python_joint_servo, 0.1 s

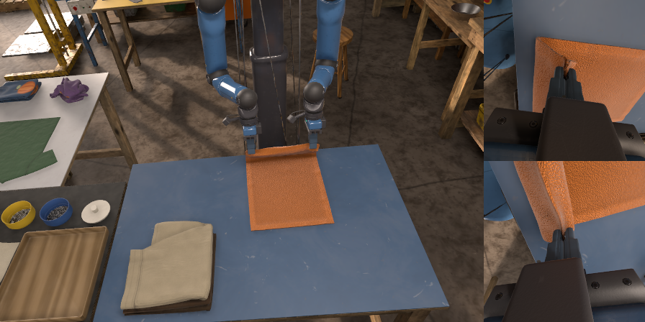R joints -22 -15 125 -5 -99 -69, 359 -119 918, 21 0 -98, 98 0 21, 5. L joints -21 -16 125 -4 -98 110, 361 125 919, 21 0 -98, 98 0 21, 5. Torso joints 760. Base. Camera 1397 -118 1911, -70 -3 -71, 4 100 -8
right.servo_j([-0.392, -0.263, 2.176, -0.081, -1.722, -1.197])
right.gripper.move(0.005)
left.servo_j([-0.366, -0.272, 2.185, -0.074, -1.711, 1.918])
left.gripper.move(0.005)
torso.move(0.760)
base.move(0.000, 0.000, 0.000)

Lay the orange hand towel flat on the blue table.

right.servo_j([-0.353, -0.198, 2.079, -0.056, -1.735, -1.229])
right.gripper.move(0.000)
left.servo_j([-0.331, -0.206, 2.087, -0.050, -1.726, 1.889])
left.gripper.move(0.004)
